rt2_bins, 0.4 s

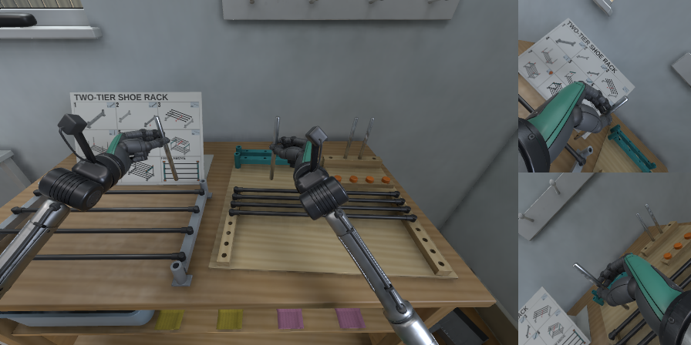R 644 -45 200, 70 69 -17, 70 -71 0, 6, tips 15 36 124, 23 57 125, 6 57 125, -10 43 56, -22 41 51. L 644 241 219, 70 -70 -18, -71 -71 0, 6, tips 14 -37 124, 23 -58 125, 6 -58 125, -10 -43 56, -22 -42 51. Base. Head 0 27. Camera 167 0 471, 80 0 -60, 0 -100 0

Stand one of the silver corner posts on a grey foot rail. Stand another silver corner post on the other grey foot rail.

0 128 128 128 128 128 128 255 128 128 128 128 128 128 128 128 128 128 128 128 128 128 128 128 128 128 128 128 128 255 128 128 128 128 128 128 128 128 128 128 128 128 128 128 128 118 213 128 128 128
